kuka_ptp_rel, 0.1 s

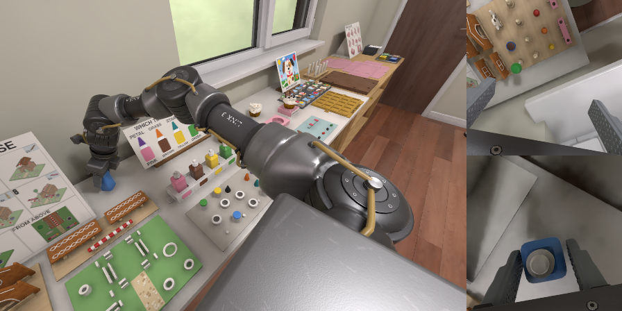R joints 96 15 -116 60 -45 12 -76, 741 -142 49, 34 27 -90, 62 -78 0, 52. L joints 156 37 -132 115 -74 46 -159, 422 321 332, 0 0 -100, -72 69 1, 110. Torso joints 679. Base. Camera 101 -66 556, 45 -59 -67, -79 -61 0

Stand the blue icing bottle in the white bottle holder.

R: GRIP(36.3)
